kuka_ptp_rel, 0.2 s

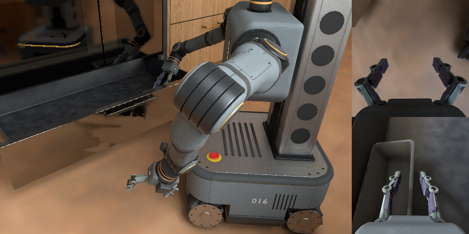R joints -21 68 64 132 -66 87, 387 -511 62, 40 60 -69, 71 -68 -18, 48. L joints -60 118 134 -14 -28 -126, 350 229 77, 44 -31 -84, -89 -25 -38, 106. Torso joints 88. Camera 237 911 760, 4 -85 -52, -100 -6 2

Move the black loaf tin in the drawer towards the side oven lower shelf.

R: PTP_REL {A1 0.62, A2 3.32, A3 1.74, A4 2.83, A5 -4.29, A6 1.82}
L: PTP_REL {A1 0.03, A2 -0.05, A3 0.01, A4 0.08, A5 0.01, A6 -0.11}
